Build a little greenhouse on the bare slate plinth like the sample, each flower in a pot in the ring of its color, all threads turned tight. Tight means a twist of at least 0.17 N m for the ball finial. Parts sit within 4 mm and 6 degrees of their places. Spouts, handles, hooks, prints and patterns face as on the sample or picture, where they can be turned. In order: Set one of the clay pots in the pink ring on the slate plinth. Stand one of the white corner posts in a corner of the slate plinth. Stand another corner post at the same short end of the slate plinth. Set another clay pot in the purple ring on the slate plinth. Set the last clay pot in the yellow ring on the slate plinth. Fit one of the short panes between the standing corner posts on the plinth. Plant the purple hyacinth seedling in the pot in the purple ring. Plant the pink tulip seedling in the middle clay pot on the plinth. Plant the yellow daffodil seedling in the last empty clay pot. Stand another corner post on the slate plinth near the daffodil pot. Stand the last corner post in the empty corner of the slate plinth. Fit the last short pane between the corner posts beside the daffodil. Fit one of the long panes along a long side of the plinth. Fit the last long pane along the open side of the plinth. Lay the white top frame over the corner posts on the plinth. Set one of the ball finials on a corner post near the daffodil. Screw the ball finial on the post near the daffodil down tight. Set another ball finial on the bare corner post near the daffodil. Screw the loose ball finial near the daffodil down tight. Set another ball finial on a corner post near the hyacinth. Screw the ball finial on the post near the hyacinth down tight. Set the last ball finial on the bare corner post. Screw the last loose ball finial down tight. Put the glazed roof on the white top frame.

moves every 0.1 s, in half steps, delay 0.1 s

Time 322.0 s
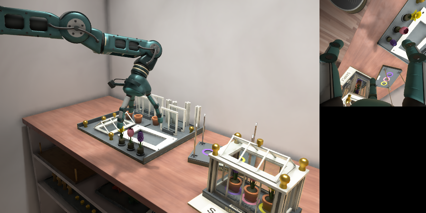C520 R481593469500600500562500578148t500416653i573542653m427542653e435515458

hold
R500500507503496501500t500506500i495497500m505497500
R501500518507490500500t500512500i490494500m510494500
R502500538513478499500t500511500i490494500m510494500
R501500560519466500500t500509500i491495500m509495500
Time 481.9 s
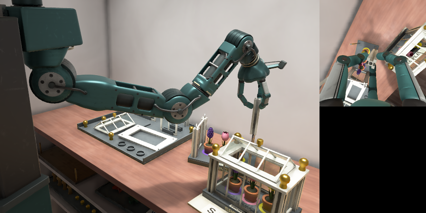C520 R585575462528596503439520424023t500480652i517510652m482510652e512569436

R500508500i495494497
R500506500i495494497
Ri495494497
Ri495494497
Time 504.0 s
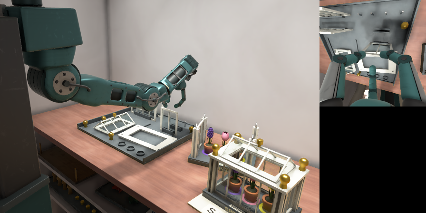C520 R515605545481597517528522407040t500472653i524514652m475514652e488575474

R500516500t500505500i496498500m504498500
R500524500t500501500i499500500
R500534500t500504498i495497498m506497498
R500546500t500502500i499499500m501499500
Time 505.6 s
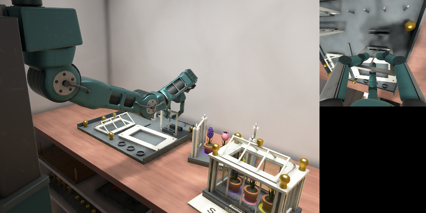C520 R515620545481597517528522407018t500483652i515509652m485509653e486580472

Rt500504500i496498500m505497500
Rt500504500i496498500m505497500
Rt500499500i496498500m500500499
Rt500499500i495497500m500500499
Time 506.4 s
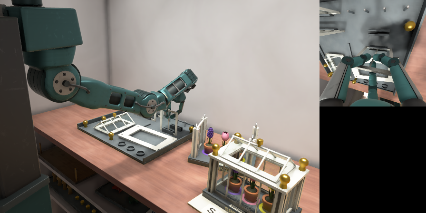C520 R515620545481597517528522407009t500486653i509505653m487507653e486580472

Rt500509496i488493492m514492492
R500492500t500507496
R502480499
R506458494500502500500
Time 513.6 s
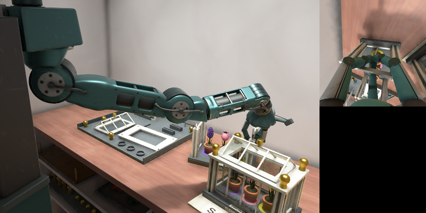C520 R593616474502596527420518442003t500491650i507504651m488507653e513567434

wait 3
Rt500503498i492495494m512493493
Rt500498500i499499498m505497496
Rt500492502i507504501m498501499
Rt500490503i510506502m495503500
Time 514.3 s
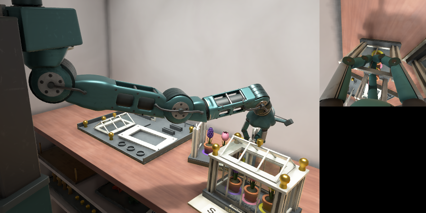C520 R593616474502596527420518442005t500490650i507504651m488507652e513568434

Rt500490503i510506502
Rt500495501
Rt500499500i502501500
hold
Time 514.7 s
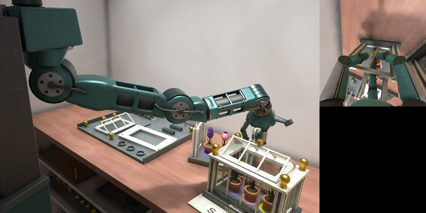C520 R593617474502596527420518442023t500480653i517510653m483510652e513568434

hold
hold
R500486500
R500468500
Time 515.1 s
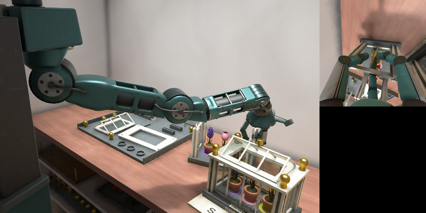C520 R592616474502596527420518442023t500481653i517510652m483510652e513568434

R499442498499500498500
R494426494
R482420483498502497500
R469426468496506493500
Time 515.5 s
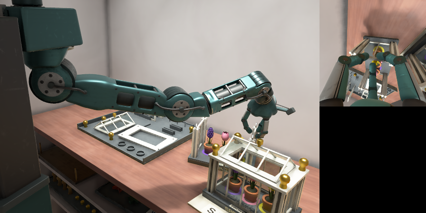C520 R592604473503596527420519442023t500481653i517510652m483510652e513567434

R455440453494508490500
R442454439493508488500
R434464430490508487500
R430466423489510486500
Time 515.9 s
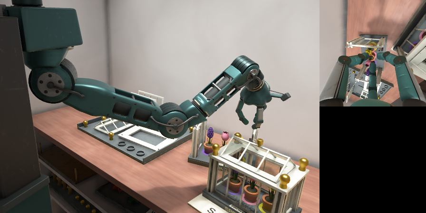C520 R582592463513597522419523446023t500481653i517510652m483510652e510578431

R429466422488510484500
R431466425489510486500
R439470434490510487500
R451476446492508491500
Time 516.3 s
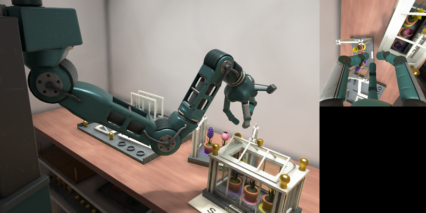C520 R568584447526596514418529450023t500481653i517510652m483510652e505590426

R463484459494506494500
R477488474495502496500
R486494485
hold
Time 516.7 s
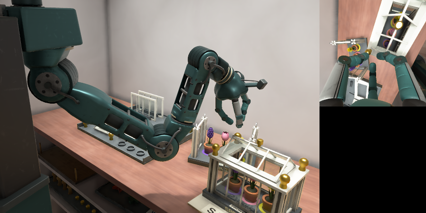C520 R561581439532594509418532452023t500481653i517510652m483510653e503593423

R499500498500502500500
hold
R500500500500500500500
B499500501
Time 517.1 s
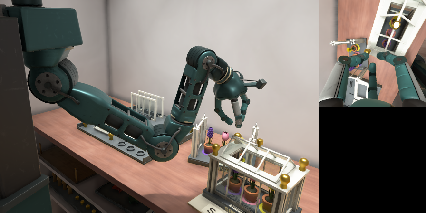C520 R561581438532594509418532453023t500481653i517510652m483510652e503593423

B497500506
B495500513
B491500521
R498500501 B488500528
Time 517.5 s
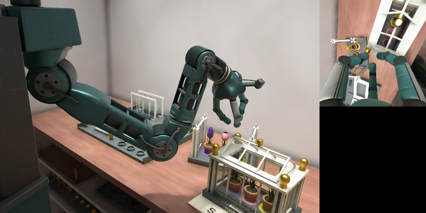C520 R559581440531594510419532451023t500481653i517510652m483510652e502593423

B484500535
R498498501 B481499541
B478499548
B476499554
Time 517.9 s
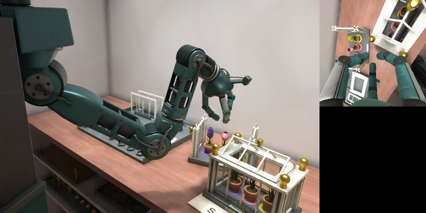C520 R551581449530594513425532442023t500481653i517510652m483510652e497593425

B474499559
B471498564
B468498570
R497500499 B467498573
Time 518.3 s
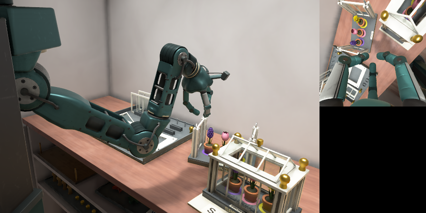C520 R536581460527594518436532430023t500481653i517510652m483510652e487593427

B466497576
B464497580
B462497582
B462497583
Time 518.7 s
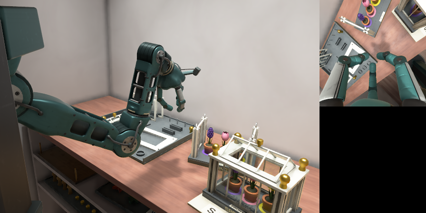C520 R513581470523594524454532417023t500481653i517510652m483510652e473593427

B461497586
B460497587
B460496587
B461496587
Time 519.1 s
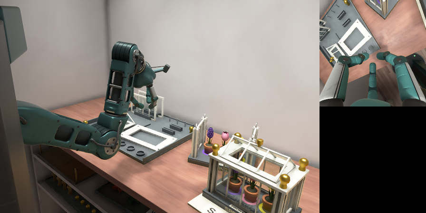C520 R486581475516594529476532408023t500481653i517510652m483510652e459593423

B462496585
B462497581
B463497580
B464497578
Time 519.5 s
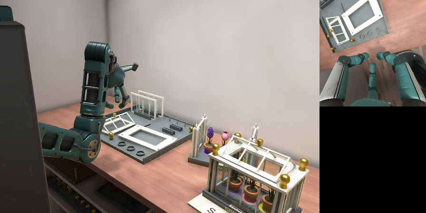C520 R460581473508594532500532405023t500481653i517510652m483510652e446593416

B466497576
B468497570
B470497566
B472498561
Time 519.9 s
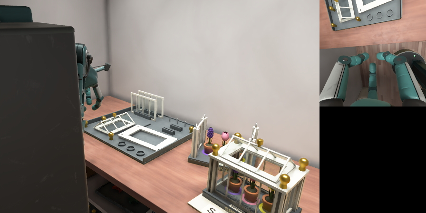C520 R437581465501594533521532408023t500481653i517510652m483510652e436593407

R501500502 B474498555
B477498549
B480498545
B483499538
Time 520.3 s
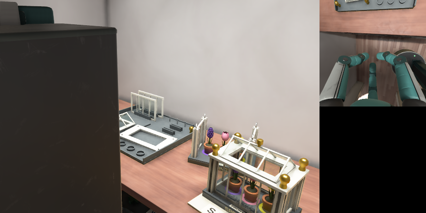C520 R422581457496594533535532412023t500481653i517510652m483510652e430593399

B485499532
R501500502 B489499525
R503500501 B492499519
B496499512
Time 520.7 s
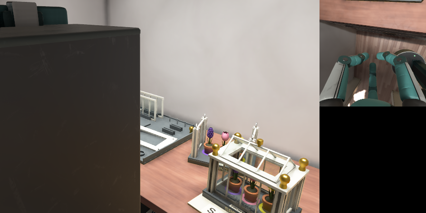C520 R415581452493594532542532415023t500481653i517510652m483510652e428593394

hold
B504499500
B509499497
B515499495
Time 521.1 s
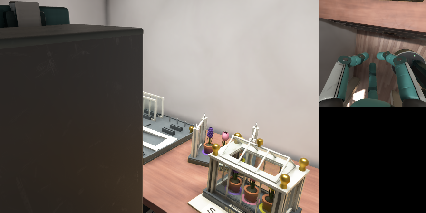C520 R415581452493594532543532415023t500481653i517510652m483510652e428593393

R498502501 B521499493
B526499491
B531499489
B537499486
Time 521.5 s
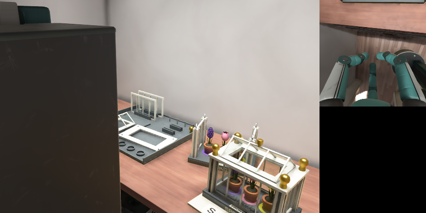C520 R413581458494594532539532414023t500481653i517510652m483510652e424593398

B542499483
B547499480
R499500503 B551499477
B555499474
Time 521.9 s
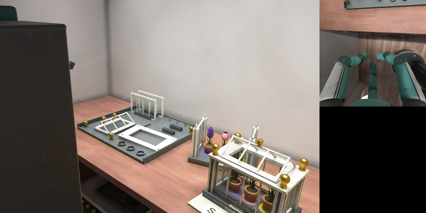C520 R408581470496594533533532411023t500481653i517510652m483510652e415593408

B559499471
B563499469
B566499466
B568499463
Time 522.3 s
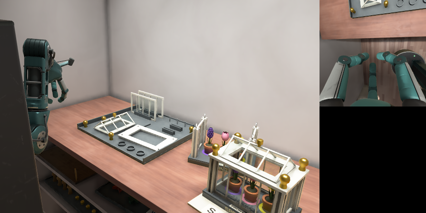C520 R402581487500594533524532408023t500481653i517510652m483510652e404593425

B571498460
B573498458
B574498458
B576498457
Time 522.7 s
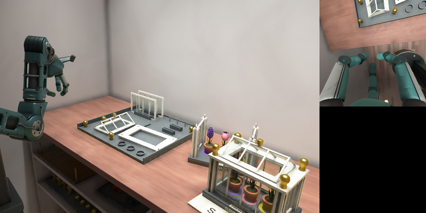C520 R398581508503594533513532406023t500481653i517510652m483510653e393593445

B577497455
B577497454
B576497455
B576497457
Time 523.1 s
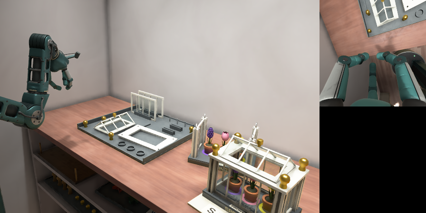C520 R397581530508594532501532405023t500481653i517510652m483510652e384593469

B575497457
B574497457
B571497458
B570497460
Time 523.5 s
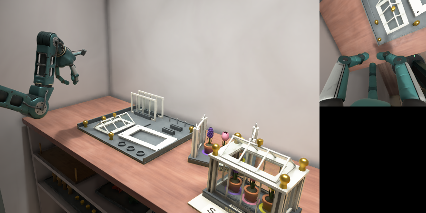C520 R399581552512594531489532406023t500481653i517510652m483510652e378593494

B567498462
B564498464
B560498465
B557498467
